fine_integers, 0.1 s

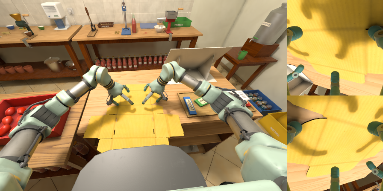R 569 -87 891, 8 42 -90, 17 89 43, 111, tips 0 -64 146, 55 32 147, -55 32 147. L 568 65 892, 9 -42 -90, -19 88 -43, 111, tips 0 64 147, 55 -32 147, -55 -32 147. Base. Camera 105 -7 1415, 68 -7 -73, -9 -100 0
56914,-8662,89147,2794,30080,6751,11133,0,-6427,14642,5492,3156,14670,-5495,3159,14670,56812,6501,89247,-3139,29992,-6750,11127,0,6434,14691,5473,-3199,14653,-5467,-3168,14655,0,0,0

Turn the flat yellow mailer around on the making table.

57485,-8781,88927,2407,30145,6902,11341,0,-6721,14664,5453,3154,14645,-5453,3156,14645,56885,6114,88824,-3664,29855,-6855,11223,0,6513,14721,5499,-3218,14649,-5494,-3177,14652,3,2,-3
